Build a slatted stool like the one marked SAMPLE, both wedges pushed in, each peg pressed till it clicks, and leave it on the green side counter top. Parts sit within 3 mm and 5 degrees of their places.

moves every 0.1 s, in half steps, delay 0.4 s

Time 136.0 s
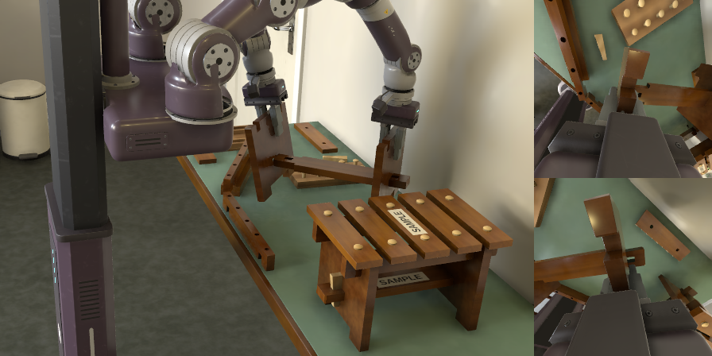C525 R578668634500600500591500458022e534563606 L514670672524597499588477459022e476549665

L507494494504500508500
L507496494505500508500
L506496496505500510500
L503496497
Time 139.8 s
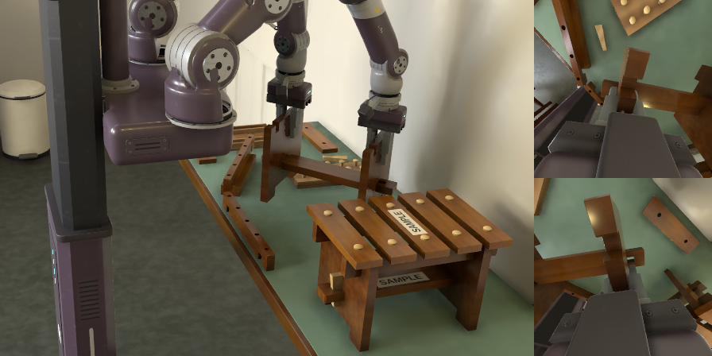C525 R570670630500600501591500458022e532559604 L521667662504600507591500458022e503542657

R496510499 L493510497
hold
L496498499
hold
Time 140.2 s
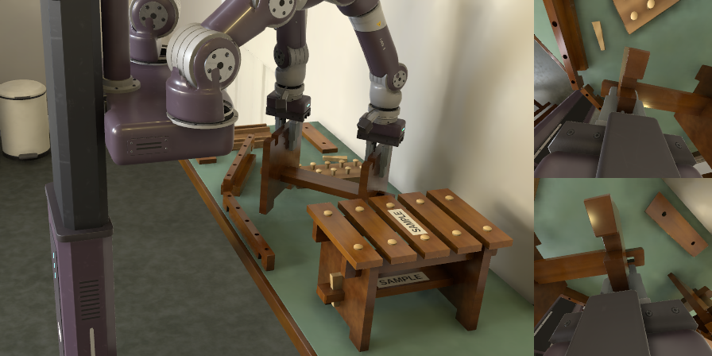C525 R570677630499600501591501458022e534565606 L521675662503600506591500459022e504550657

hold
hold
L494496500
R499494497
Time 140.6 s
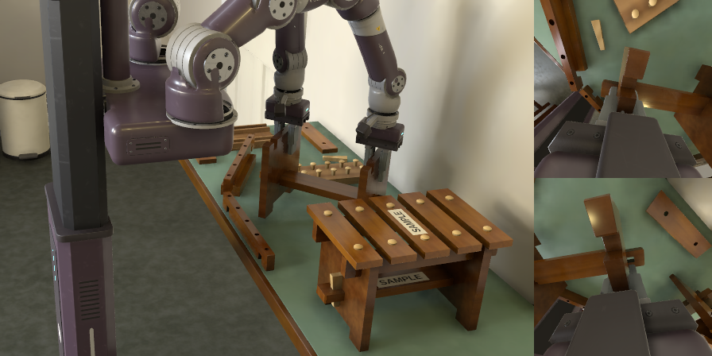C525 R570679630499600501591501458022e534566606 L521677661503600506591500459022e504552657

hold
hold
R498494499
hold
hold
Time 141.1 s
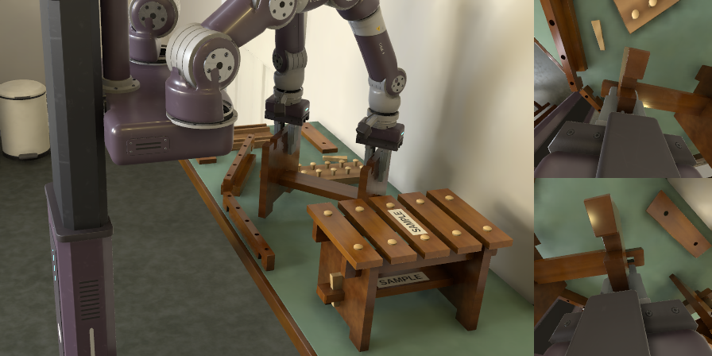C525 R570679629499600501591501458022e534566606 L521677662503600506591500458022e504551657

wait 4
R498496499 L494500498
R496500500501504498500 L496502499500504500500
R496502500 L497504497
R494504500500502500500 L497506497
R496504499 L496508499
R498504499 L496508499
R498504499 L494506498
